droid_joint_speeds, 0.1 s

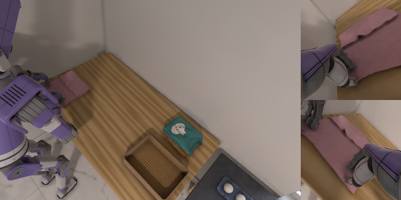R joints 35 9 -77 112 -20 -96 71, 289 85 797, 0 0 -100, 100 5 0, 17, tips 15 31 124, 21 62 125, 4 63 125, -12 58 122. L joints -7 28 5 126 21 -60 9, 337 266 797, 0 0 -100, -100 8 0, 26, tips 14 -26 124, 21 -67 126, 4 -67 125, -12 -68 122. Torso joints 472. Base. Camera -110 -754 1888, 58 25 -77, 54 -83 13

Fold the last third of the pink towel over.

[0.00, 0.00, 0.00, 0.00, 0.00, 0.00, 0.00, 0.82, 0.000, 0.000, 0.000, 0.000, 0.000, 0.000, 0.000, 0.000, 0.000, 0.000, 0.000, 0.000, 0.00, 0.00, 0.00, 0.00, 0.00, 0.00, 0.00, 0.73, 0.011, -0.002, 0.009, 0.000, 0.000, 0.000, 0.000, 0.000, 0.000, 0.000, 0.000, 0.000, 0.000, 0.000, 0.000, 0.00]
